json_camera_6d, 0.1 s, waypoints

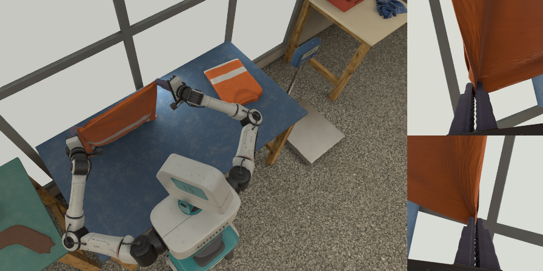R -223 -263 1542, -72 -37 59, -24 -66 -71, 3. L -589 -25 1433, -39 -58 71, 12 74 67, 4. Base. Camera 1684, 3 -49 -87
{"right": {"position": [-0.223, -0.263, 1.542], "rotation": [-0.650, 0.652, -0.390, -0.240, -0.663, -0.709], "gripper": 0.003}, "left": {"position": [-0.589, -0.025, 1.433], "rotation": [0.914, -0.342, 0.219, 0.116, 0.738, 0.665], "gripper": 0.004}, "base": [0.000, 0.000, 0.000]}

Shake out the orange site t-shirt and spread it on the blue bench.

{"right": {"position": [-0.193, -0.199, 1.570], "rotation": [-0.669, 0.638, -0.382, -0.334, -0.717, -0.612], "gripper": 0.001}, "left": {"position": [-0.558, 0.028, 1.457], "rotation": [0.906, -0.357, 0.229, 0.179, 0.811, 0.557], "gripper": 0.004}, "base": [0.000, 0.000, 0.000]}
